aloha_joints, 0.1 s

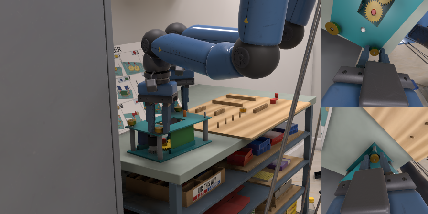R joints -14 10 85 0 -95 60, 487 -118 94, 0 0 -100, -73 -69 0, 31. L joints -19 1 96 0 -97 -60, 426 100 95, 0 0 -100, -98 -20 0, 31. Torso joints 833. Base. Camera -204 1116 451, 51 -83 -24, -86 -51 -4
[-0.326, 0.024, 1.673, -0.005, -1.699, -1.048, 0.33, -0.237, 0.171, 1.490, -0.002, -1.659, 1.049, 0.33, 0.833, 0.000, 0.000, 0.000]

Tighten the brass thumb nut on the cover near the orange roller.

[-0.325, 0.024, 1.672, -0.003, -1.700, -0.603, 0.33, -0.237, 0.172, 1.489, 0.000, -1.657, 0.602, 0.33, 0.833, 0.000, 0.000, 0.000]
